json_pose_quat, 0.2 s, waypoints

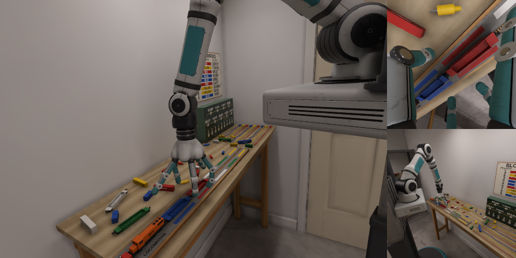R 361 307 54, -4 4 -100, -98 -19 3, 96, tips 0 -56 147, 110 -36 132, 33 45 147, -33 45 147, -113 -36 129. Base. Camera -109 619 370, 78 -57 -24, -60 -79 -9
{"arm": {"position": [0.361, 0.307, 0.054], "rotation": [0.002, -0.772, 0.635, 0.028], "gripper": 0.096, "thumb": [0.000, -0.056, 0.147], "index": [0.110, -0.036, 0.132], "middle": [0.033, 0.045, 0.147], "ring": [-0.033, 0.045, 0.147], "little": [-0.113, -0.036, 0.129]}, "base": [0.000, 0.000, 0.000]}

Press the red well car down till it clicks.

{"arm": {"position": [0.356, 0.353, 0.052], "rotation": [-0.004, -0.702, 0.712, 0.039], "gripper": 0.097, "thumb": [0.000, -0.057, 0.147], "index": [0.113, -0.037, 0.129], "middle": [0.033, 0.046, 0.147], "little": [-0.112, -0.037, 0.130]}, "base": [0.000, -0.001, 0.000]}
